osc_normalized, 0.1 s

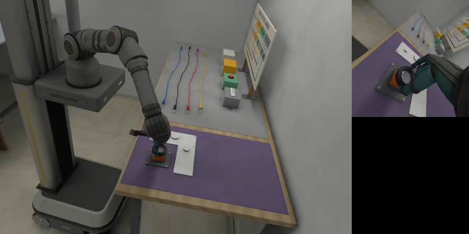R 467 -201 51, 0 0 -100, 8 100 0, 36, tips 13 6 105, 13 73 106, 5 37 62. Base. Camera 604 -883 701, -11 80 -58, 97 23 13

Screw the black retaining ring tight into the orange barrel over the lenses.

[0.000, 0.000, 0.000, 0.001, 0.001, -0.256, 0.13, -0.001, 0.025, 0.000, 0.000, 0.000, 0.000, 0.000, 0.000, 0.000, 0.000, 0.000, 0.000]
